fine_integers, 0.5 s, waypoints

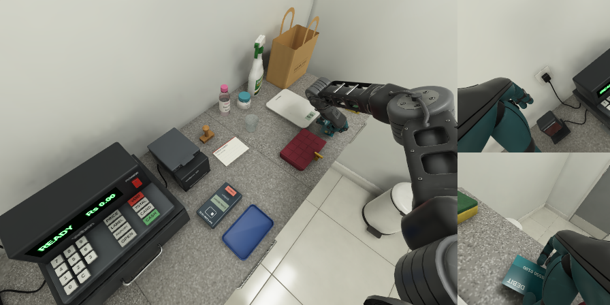R 376 -757 888, 8 -16 -98, -95 -31 -3, 30, tips 16 16 108, 16 78 108, 6 44 64, -10 42 57. L 411 435 1333, 0 0 -100, -100 0 0, 96, tips 15 12 123, 21 -106 124, 4 -106 125, -13 -107 122. Base. Head -41 56. Camera 214 -46 1569, 42 -36 -83, -65 -76 0
37625,-75659,88842,24691,-17979,2478,3031,1636,1570,10771,1576,7822,10827,649,4379,6377,-1009,4168,5664,41149,43451,133315,-22201,22224,-3,9600,1500,1196,12309,2112,-10565,12424,399,-10618,12530,-1256,-10691,12154,0,0,0,-7100,9779

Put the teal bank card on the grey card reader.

37692,-71635,96022,24670,-17923,2337,1533,1632,2040,10708,1688,7365,10717,648,4422,6324,-999,4157,5664,41138,43450,133308,-22202,22224,0,9600,1500,1196,12309,2112,-10565,12424,399,-10618,12530,-1257,-10691,12154,23,-20,6,-7090,9776
